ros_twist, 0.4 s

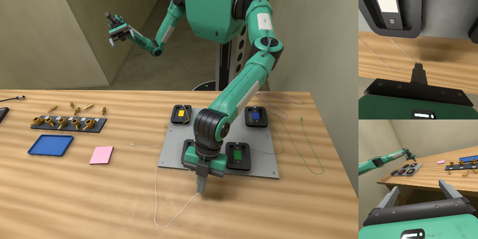R 574 -230 185, 39 91 -16, 90 -41 -14, 110. L 862 568 44, 45 16 -88, -45 89 -6, 0. Camera 1005 723 586, -40 -55 -74, -71 70 -13

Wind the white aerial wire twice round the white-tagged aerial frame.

right_twist: {linear: {x: 0.000, y: -0.002, z: 0.000}, angular: {x: 0.00, y: 0.00, z: 0.00}}
right_gripper: {position: 0.110}
left_twist: {linear: {x: -0.067, y: 0.024, z: -0.002}, angular: {x: -0.22, y: 0.19, z: 0.46}}
left_gripper: {position: 0.000}
